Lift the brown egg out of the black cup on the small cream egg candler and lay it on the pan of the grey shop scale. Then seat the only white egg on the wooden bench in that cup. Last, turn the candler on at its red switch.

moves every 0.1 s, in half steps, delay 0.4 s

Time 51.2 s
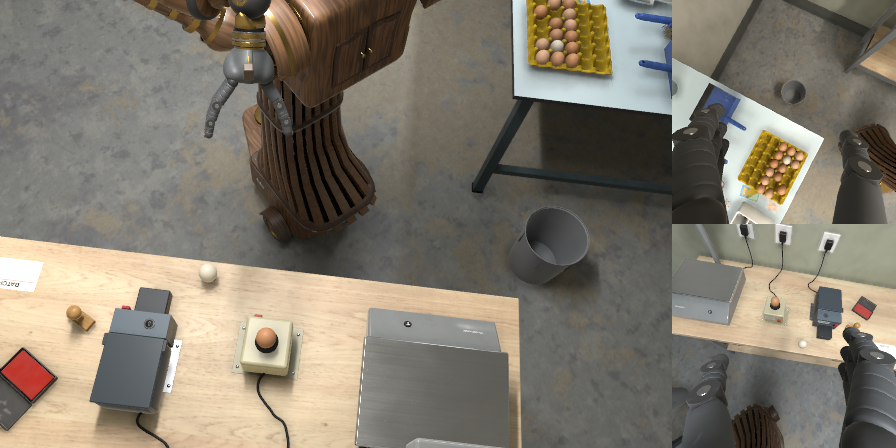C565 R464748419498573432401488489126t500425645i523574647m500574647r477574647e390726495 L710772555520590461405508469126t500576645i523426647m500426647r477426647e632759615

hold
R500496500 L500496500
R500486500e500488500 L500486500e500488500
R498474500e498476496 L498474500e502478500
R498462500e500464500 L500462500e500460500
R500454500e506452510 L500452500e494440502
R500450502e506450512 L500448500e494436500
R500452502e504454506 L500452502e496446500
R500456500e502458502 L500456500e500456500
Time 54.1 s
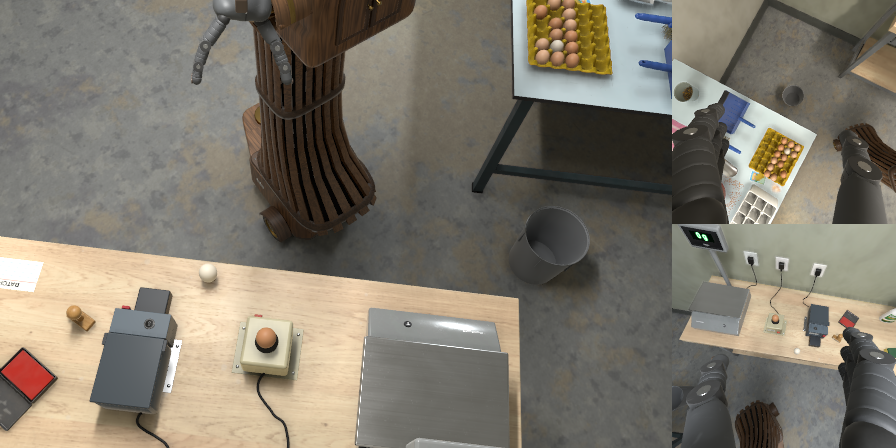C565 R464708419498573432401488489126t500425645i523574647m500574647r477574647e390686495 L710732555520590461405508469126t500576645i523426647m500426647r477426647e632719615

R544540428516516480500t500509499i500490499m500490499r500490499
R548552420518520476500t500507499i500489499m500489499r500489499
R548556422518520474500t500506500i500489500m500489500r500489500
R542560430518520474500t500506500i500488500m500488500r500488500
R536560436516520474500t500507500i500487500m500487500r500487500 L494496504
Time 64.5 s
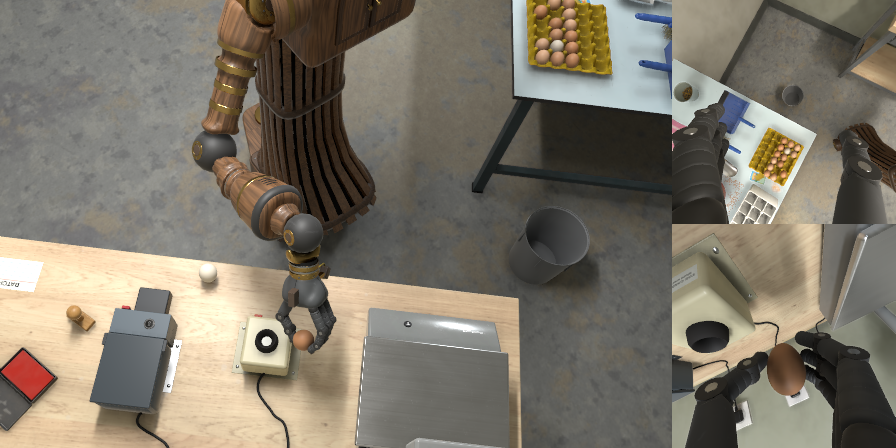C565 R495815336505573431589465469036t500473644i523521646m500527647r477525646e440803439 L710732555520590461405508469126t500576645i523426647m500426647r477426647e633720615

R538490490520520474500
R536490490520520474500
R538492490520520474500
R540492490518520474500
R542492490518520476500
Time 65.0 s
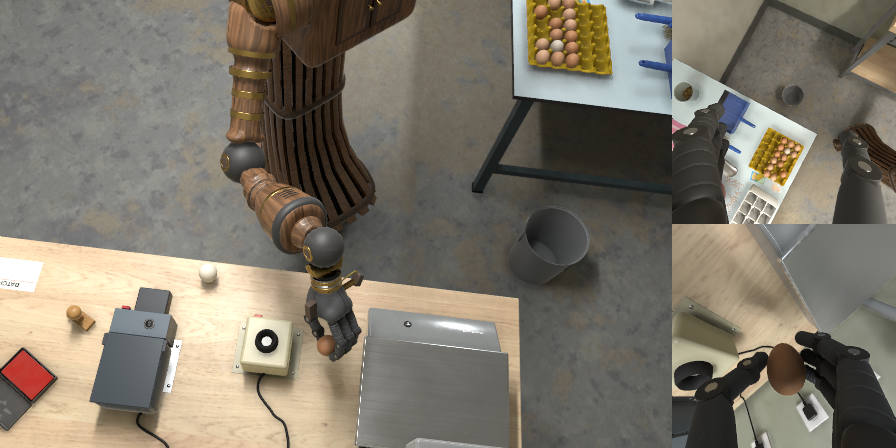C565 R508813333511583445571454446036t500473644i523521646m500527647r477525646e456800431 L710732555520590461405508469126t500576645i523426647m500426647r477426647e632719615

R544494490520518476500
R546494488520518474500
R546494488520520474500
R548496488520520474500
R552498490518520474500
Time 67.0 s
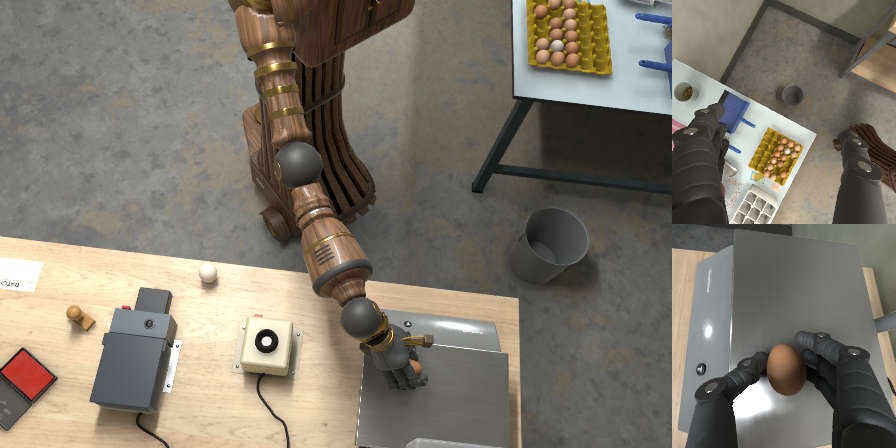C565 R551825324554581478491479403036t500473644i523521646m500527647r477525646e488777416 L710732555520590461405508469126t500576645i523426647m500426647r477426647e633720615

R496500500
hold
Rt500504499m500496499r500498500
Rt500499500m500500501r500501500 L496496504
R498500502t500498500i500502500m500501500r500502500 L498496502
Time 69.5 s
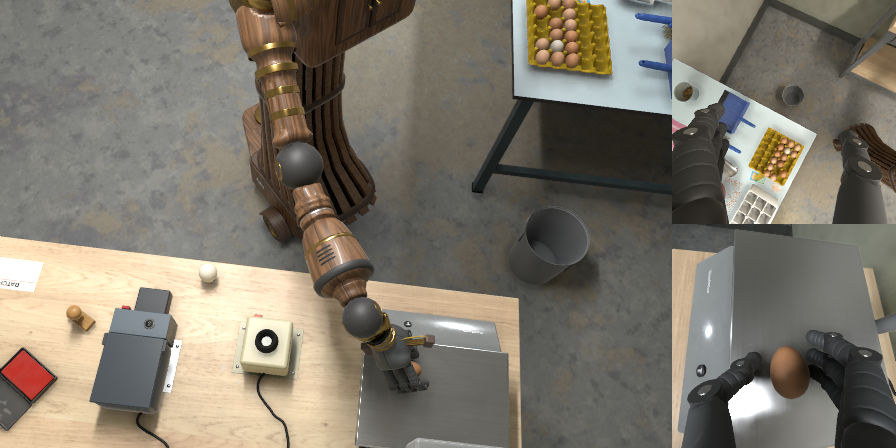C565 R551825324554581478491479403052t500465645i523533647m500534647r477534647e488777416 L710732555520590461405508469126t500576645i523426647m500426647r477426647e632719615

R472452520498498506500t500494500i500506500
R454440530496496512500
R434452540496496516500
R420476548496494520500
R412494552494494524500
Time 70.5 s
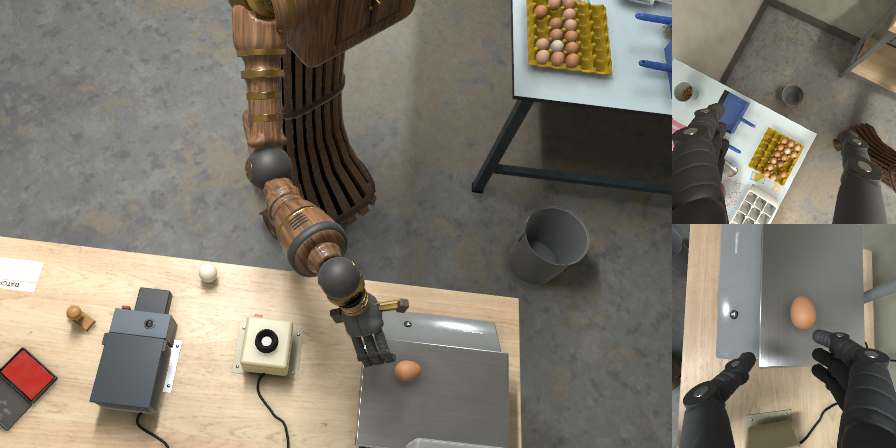C565 R529813337539589475500473404066t500457645i523541647m500541647r477540647e472791422 L710732555520590461405508469126t500576645i523426647m500426647r477426647e632719615

R414520550492494534500
R416520550492496534500
R418520550490496534500
R420520548490496536500
R418520550492496536500
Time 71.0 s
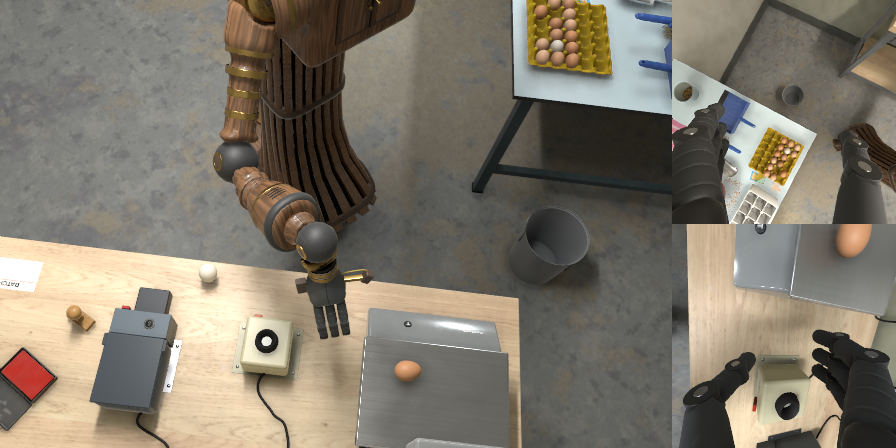C565 R505817351514594468514466407066t500457645i523541647m500541647r477540647e453799430 L710732555520590461405508469126t500576645i523426647m500426647r477426647e632719615

R418518553492498534500
R416520551492498534500 L500498498
R414522549492500534500
R414522551494500532500
R416520556494500530500 L500500500
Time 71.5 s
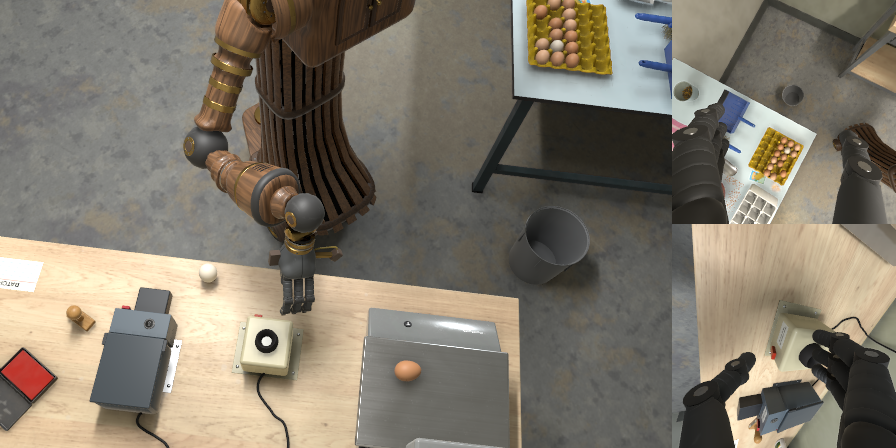C565 R482822364486590460529465411066t500457645i523541647m500541647r477540647e435802441 L710732555520590461405508469126t500576645i523426647m500426647r477426647e632719615

R416520556494500528500
R416520554494500526500
R418518552496500524500
R424518548496500522500 L500500500
R442514536498500518500
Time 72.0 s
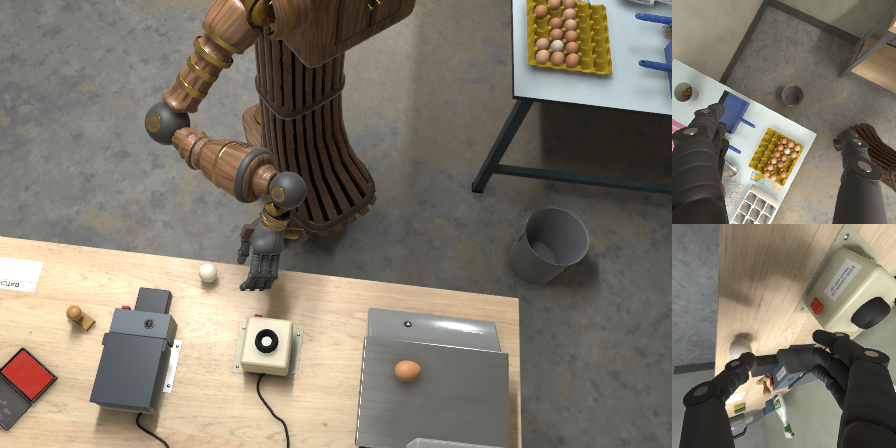C565 R459828378461579453539468414066t500457645i523541647m500541647r477540647e413796452 L710732555520590461405508469126t500576645i523426647m500426647r477426647e632718615

R464508522498500510500
R482504510500500504500
hold
hold
hold
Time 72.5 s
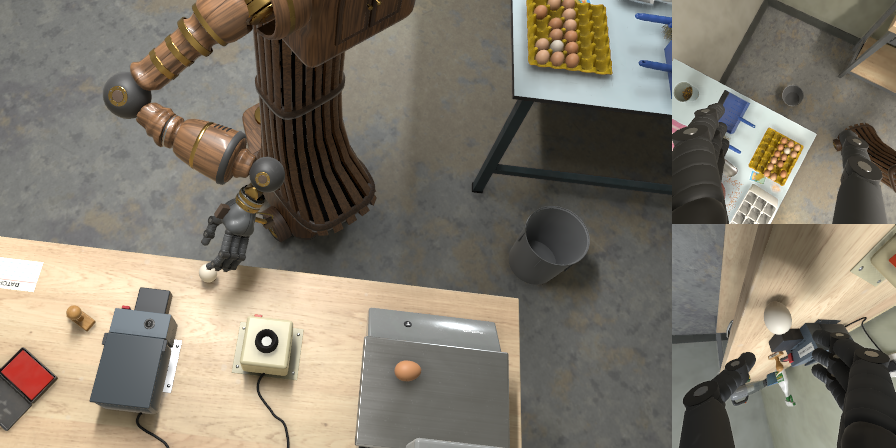C565 R439832390447568449546473415066t500457645i523541647m500541647r477540647e395778456 L710732555520590461405508469126t500576645i523426647m500426647r477426647e632719615

R498508498t500505500i500495500m500495500r500496500
R494518494
R490536484t500501500i500499500m500499500r500499500
R488552474t500504499i500498500m500498500r500497500
R490554474t500501500i500499500m500499500r500499500
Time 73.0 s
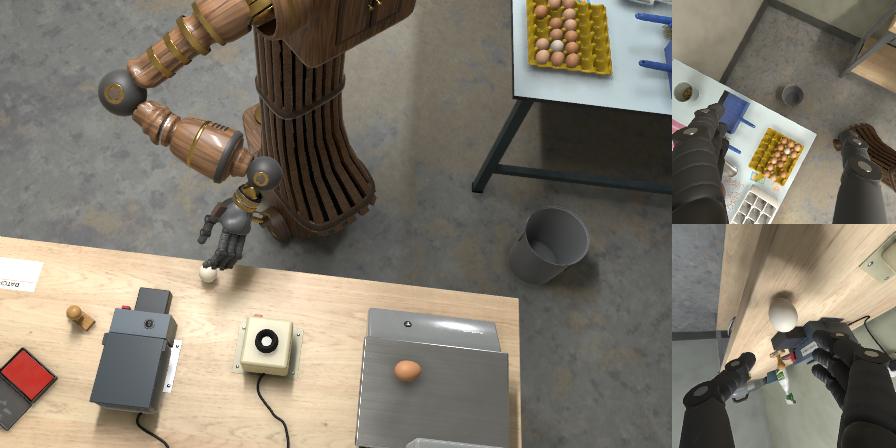C565 R438833391446567450546473415066t500457645i523541647m500541647r477540647e393774456 L710732554520590461405508469126t500576645i523426647m500426647r477426647e632719615

R490546478t500504500i500498500m500498500r500498500
R492534486t500501500i500499500m500499500
R494522492
R496510496
R496502500500502500500
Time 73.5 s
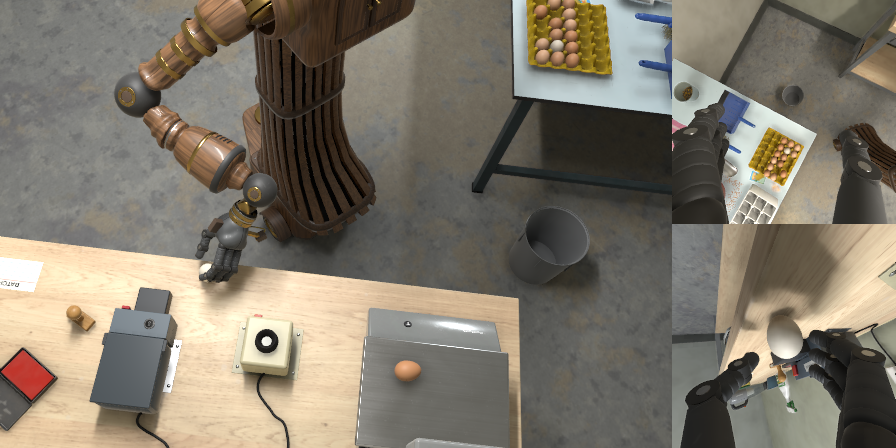C565 R435844385446567450546474415057t500462645i523537647m500537647r477537647e398786463 L710732555520590461405508469126t500576645i523426647m500426647r477426647e632719615

hold
hold
Rt500504500i500496500m500496500r500496500
Rt500512500i500488500m500488500r500488500
Rt500512500i500488500m500488500r500488500
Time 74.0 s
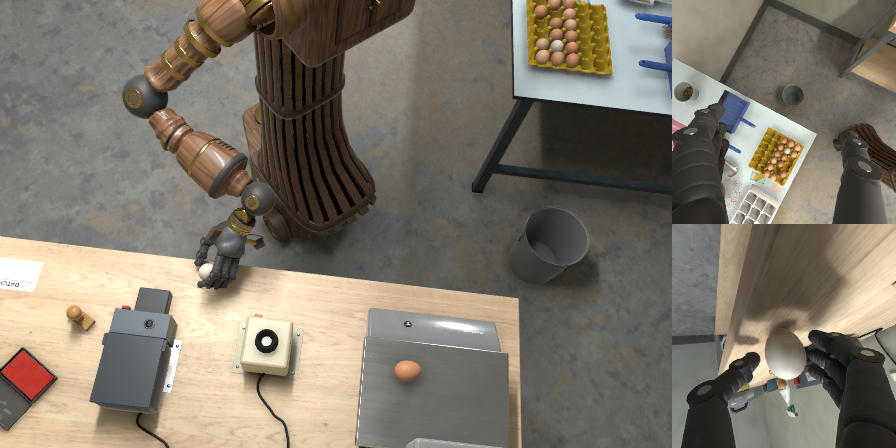C565 R434848384445567450545474415056t500463645i523536647m500536647r477536647e401791466 L710732555520590461405508469126t500576645i523426647m500426647r477426647e632719615

Rt500512500i500488500m500488500r500487500
Rt500504499i500498499m500498499r500498499
Rt500505498i500499499m500498499r500499499
R500498500t500506498i500498499m500497499r500500499
R498488500t500506498
R498474500t500507498i500495499m500494499r500497499
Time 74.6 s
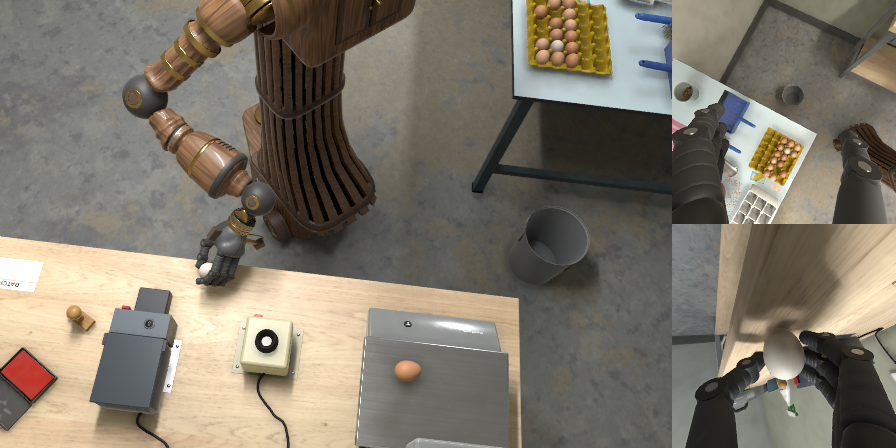C565 R434848384445567450545474415035t500473645i523525647m500526647r477525647e400791466 L710732555520590461405508469126t500576645i523426647m500426647r477426647e632719615

R500454500
R500440500i500494499
R500446500t500507498r500499500
R500464502 L498498502
R500482504
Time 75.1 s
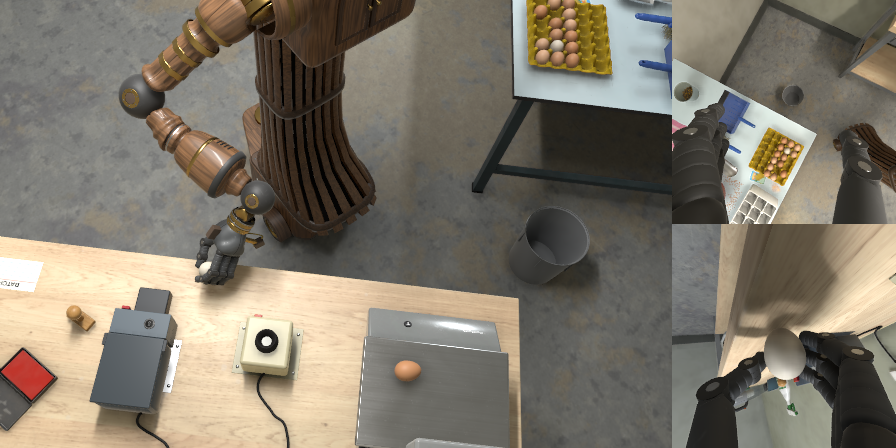C565 R433846384445567450545474415034t500474644i523526646m500526647r477523646e399787464 L710732555520590461405508469126t500576645i523426647m500426647r477426647e632719615

R498494500
R498500498500500500500
hold
R502498498
R510490490498498500500
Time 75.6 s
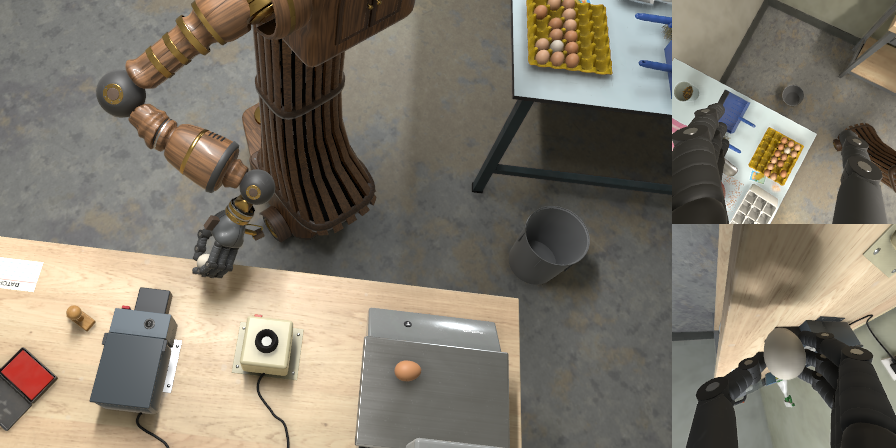C565 R434835384445567450545473415033t500475644i523525647m500525647r477521645e394772453 L710732555520590461405508469126t500576645i523426647m500426647r477426647e632718616

R520484478498494502500
R540474456496488504500 L500500502
R554462438492484504500
R560456430490480504500
R562452430490476504500
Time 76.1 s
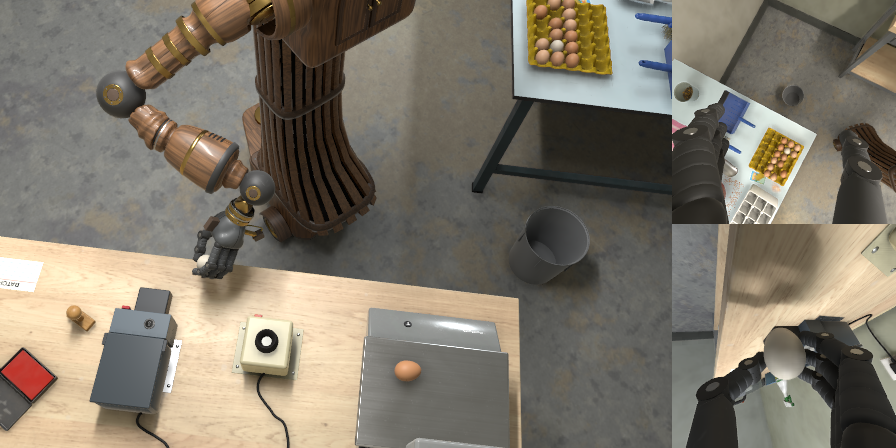C565 R434834383446567449546473415033t500475644i523525647m500525647r477521645e394772453 L710732555520590461405508469126t500576645i523426647m500426647r477426647e632718615

R560452430488474506500
R560454428484470506500
R560462426484470506500
R562470424486472506500
R562494426486478504500
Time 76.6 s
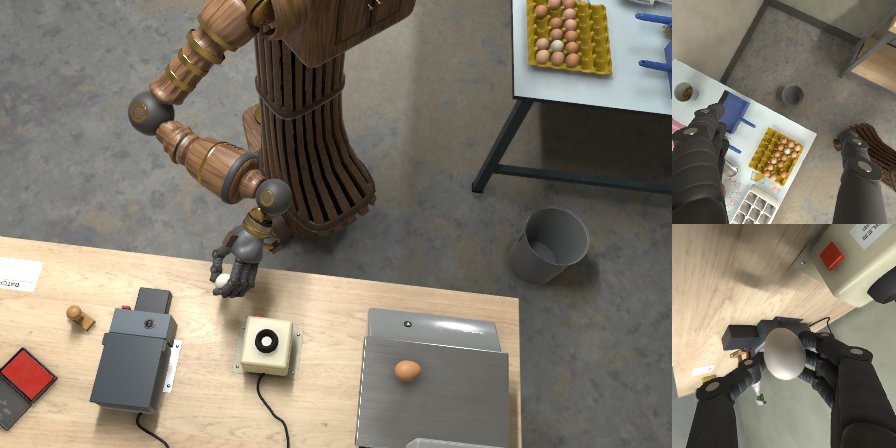C565 R449824366452562437559470425033t500475644i523525647m500525647r477521645e407791454 L710732555520590461405508469126t500576645i523426647m500426647r477426647e632719615

R558518432488482502500
R540538454492488500500
R520544480496494500500
R506538496
R500524500 L496498502
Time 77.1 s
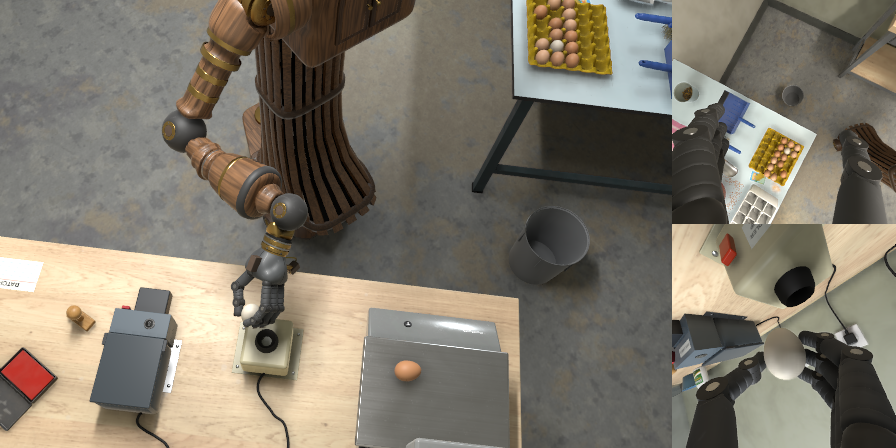C565 R465815346467550420577465446033t500475644i523525647m500525647r477521645e425803451 L710732555520590461405508469126t500576645i523426647m500426647r477426647e632719615

R496512502
hold
R498500500
hold
Rt500505499i500496499m500495499
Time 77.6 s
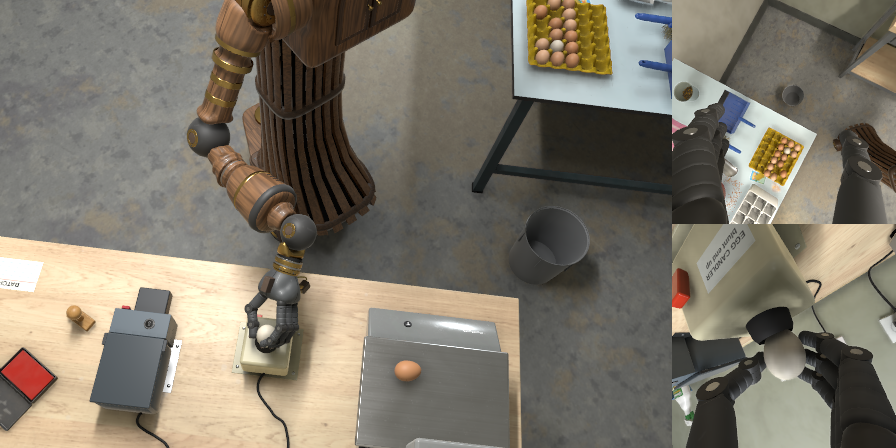C565 R471824339471547417580464451033t500475644i523525647m500525647r477521645e434809453 L710732555520590461405508469126t500576645i523426647m500426647r477426647e632719615

Rt500502500i500499500m500498500
Rt500499500i500501500m500501500r500501500
Rt500498500i500502500m500502500r500502500
Rt500497500i500503500m500504500r500504500
Rt500496500i500504500m500505500r500505500
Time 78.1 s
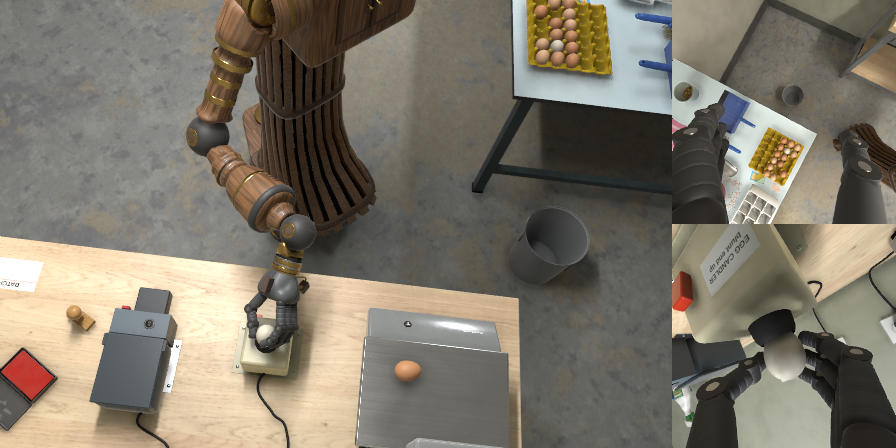C565 R471825339471547417580464452033t500475644i523525647m500525647r477521645e434809453 L710732555520590461405508469126t500576645i523426647m500426647r477426647e632720615

Rt500492500i500507500m500507500r500510501
Rr500509501
Rr500508501
hold
hold
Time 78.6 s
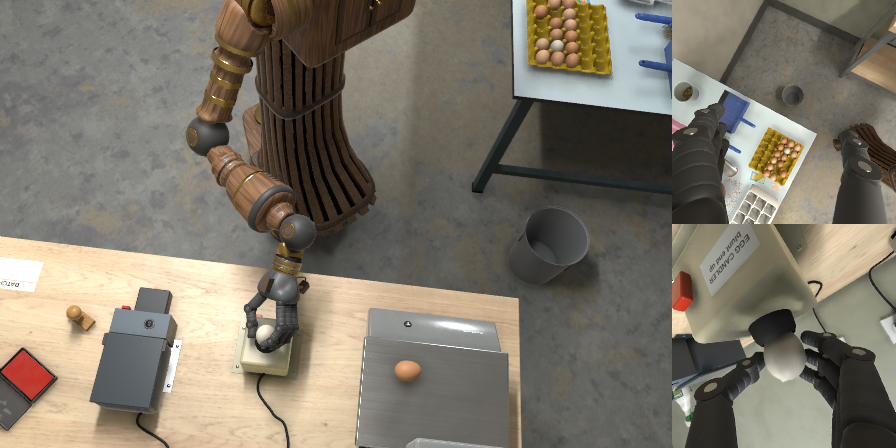C565 R471825339471547417580464452040t500471645i523528647m500529647r477524645e434809453 L710732555520590461405508469126t500576645i523426647m500426647r477426647e632720615

hold
R502490512
R504482528
R504478554504496502500
R504482576508492504500 L498498502
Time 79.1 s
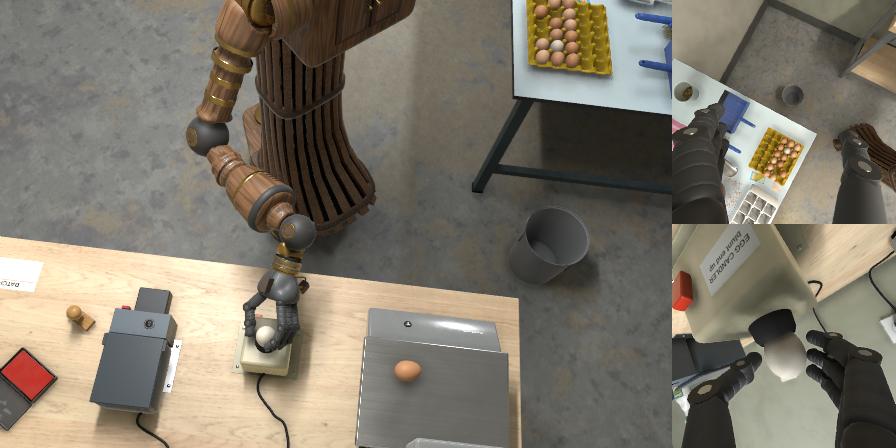C565 R471825339471547417580464452051t500465645i523534647m500534647r477533646e434809453 L710732555520590461405508469126t500576645i523426647m500426647r477426647e632720615

R495506590510490506500
R487532590512490506500 L500498500
R481554582512490506500 L500500498
R480566572512490506500 L500500496
R476574558510492506500
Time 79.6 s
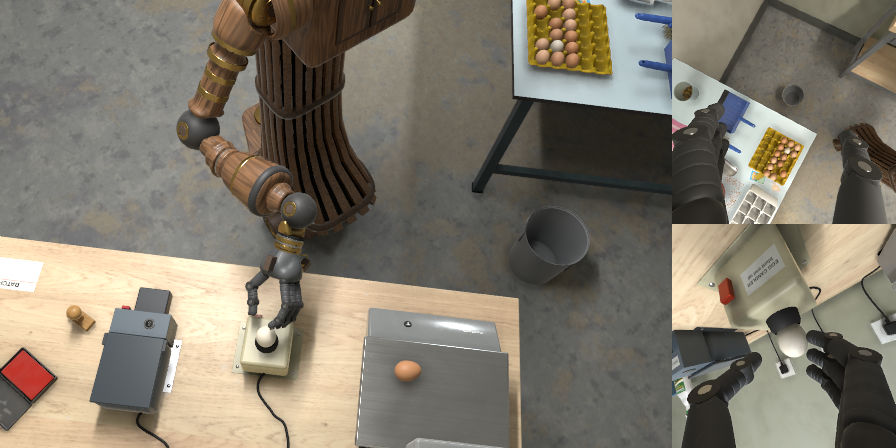C565 R473821353474550417583467454051t500465645i523534647m500534647r477534647e428808457 L710732555520590461405508469126t500576645i523426647m500426647r477426647e632719615

R472580542508494504500
R470578510506496502500
R472566480506496502500
R482538466
R492512468
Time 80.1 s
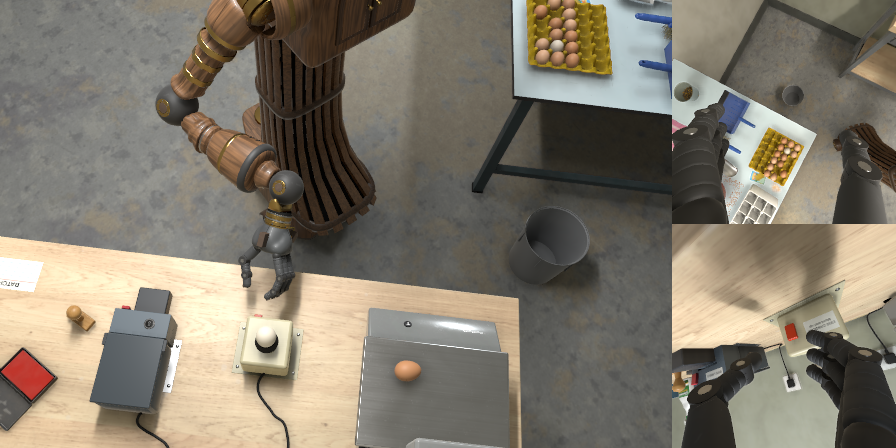C565 R467838372477557421588477458051t500465645i523534647m500534647r477534647e415806472 L710732555520590461405508469126t500576645i523426647m500426647r477426647e632718615

R498496476
R500488482
R496490490
R496496496
Rr500502501 L500498498
